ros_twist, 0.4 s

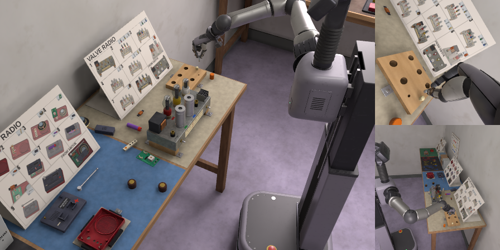R 506 -357 130, 0 0 -100, 100 -8 0, 0, tips 13 32 105, 13 47 106, 5 37 60, -8 34 54. Base. Camera 311 1227 1289, 11 -70 -71, -99 -16 1

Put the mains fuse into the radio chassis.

twist: {linear: {x: 0.014, y: 0.162, z: 0.125}, angular: {x: 0.01, y: -0.01, z: -0.03}}
gripper: {position: 0.000}
thumb: {thumb_x: 0.000, thumb_y: 0.000, thumb_z: 0.000}
index: {index_x: 0.000, index_y: 0.000, index_z: 0.000}
middle: {middle_x: 0.000, middle_y: 0.000, middle_z: 0.000}
ring: {ring_x: 0.000, ring_y: 0.000, ring_z: 0.000}
cmd_vel: {linear: {x: 0.000, y: 0.000}, angular: {z: 0.000}}
